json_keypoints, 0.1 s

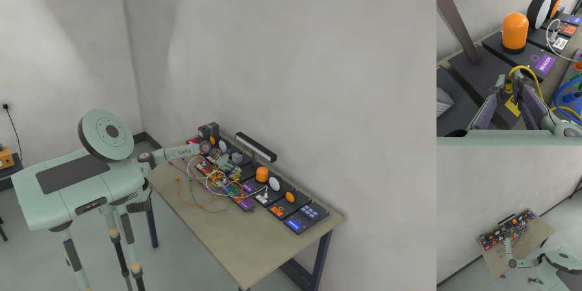R 870 3 62, 51 -63 -58, -77 -63 0, 12. Base. Camera -176 -1238 1301, 49 68 -55, 80 -60 -1
{"arm": {"points": [808.5, 78.3, 132.1, 882.6, 13.0, 62.1, 857.7, -7.4, 62.1]}, "base": [0.0, 0.0, 0.000]}

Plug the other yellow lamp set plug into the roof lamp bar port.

{"arm": {"points": [810.9, 76.3, 121.7, 879.4, 7.9, 50.1, 864.0, -4.8, 50.1]}}
